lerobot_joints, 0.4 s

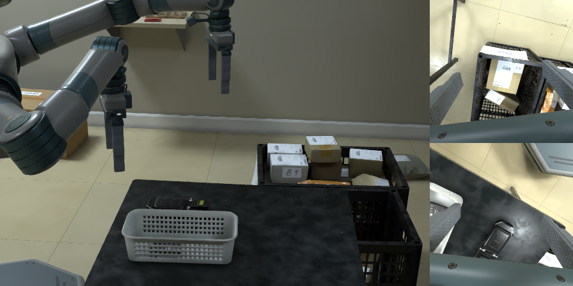R joints 130 79 -101 137 -63 104 -120, 351 -387 181, 0 0 -100, 0 100 0, 128. L joints 111 0 -99 48 111 -97 48, 723 -16 217, 0 0 -100, 0 100 0, 128. Torso joints 512. Camera 181 -1840 840, 26 88 -40, 96 -28 1
{"right_j1.pos": 130.3, "right_j2.pos": 78.8, "right_j3.pos": -100.8, "right_j4.pos": 136.7, "right_j5.pos": -63.4, "right_j6.pos": 103.8, "right_j7.pos": -119.6, "right_grip.pos": 100, "left_j1.pos": 110.6, "left_j2.pos": 0.5, "left_j3.pos": -98.6, "left_j4.pos": 48.5, "left_j5.pos": 111.0, "left_j6.pos": -97.4, "left_j7.pos": 47.9, "left_grip.pos": 100, "t1.pos": 512.1}

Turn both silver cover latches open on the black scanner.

{"right_j1.pos": 130.3, "right_j2.pos": 78.7, "right_j3.pos": -100.8, "right_j4.pos": 136.7, "right_j5.pos": -63.4, "right_j6.pos": 103.7, "right_j7.pos": -119.5, "right_grip.pos": 100, "left_j1.pos": 110.6, "left_j2.pos": 0.5, "left_j3.pos": -98.7, "left_j4.pos": 48.5, "left_j5.pos": 111.0, "left_j6.pos": -97.4, "left_j7.pos": 47.9, "left_grip.pos": 100, "t1.pos": 512.1}
